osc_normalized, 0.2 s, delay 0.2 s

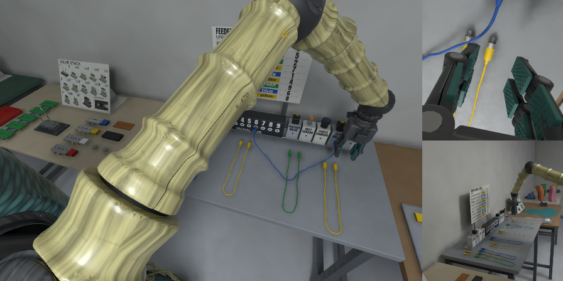R 783 -661 104, 1 1 -100, 2 -100 -1, 42. Base. Camera 114 -407 722, 64 30 -70, 37 -93 -7

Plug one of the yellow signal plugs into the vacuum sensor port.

[-0.002, -0.005, -0.001, 0.000, 0.000, 0.000, 0.24, 0.000, 0.000, 0.000]
